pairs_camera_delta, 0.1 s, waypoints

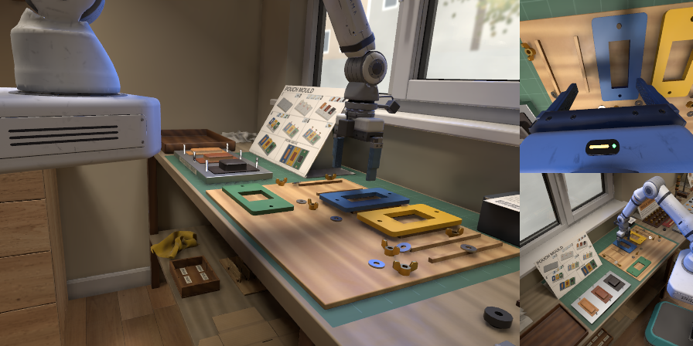R 216 -10 827, -5 97 25, 43 25 -87, 110. Base. Camera 270, 5 -97 -24

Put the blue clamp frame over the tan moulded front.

position x=+24 y=+16 z=-14 rotation rx=+0.0 ry=-0.3 rz=-0.5 | base forward=-1 left=+0 turn_left=-0.1
